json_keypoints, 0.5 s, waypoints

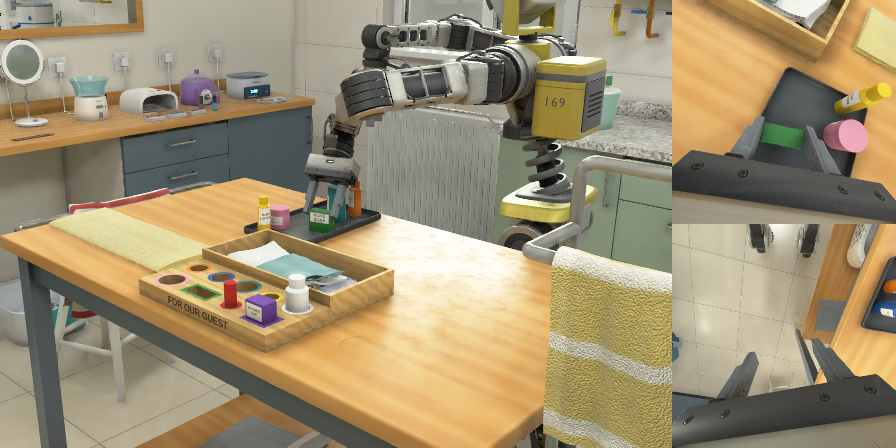R 429 25 183, 0 1 -100, -31 95 1, 75. L 314 420 52, -8 56 -82, 99 15 1, 54. Base. Camera -643 1752 553, 54 -78 -31, -82 -57 1
{"right": {"points": [429.0, 24.0, 302.7, 443.5, -20.4, 182.4, 414.4, 69.9, 182.9]}, "left": {"points": [324.4, 352.5, 150.9, 351.0, 425.9, 52.5, 277.9, 414.6, 52.1]}, "base": [0.0, 0.0, 0.000]}

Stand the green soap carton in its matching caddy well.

{"right": {"points": [429.1, 24.0, 302.8, 443.5, -20.4, 182.5, 414.5, 69.9, 183.1]}, "left": {"points": [323.7, 352.3, 156.8, 349.6, 425.3, 58.5, 279.3, 415.1, 58.1]}}
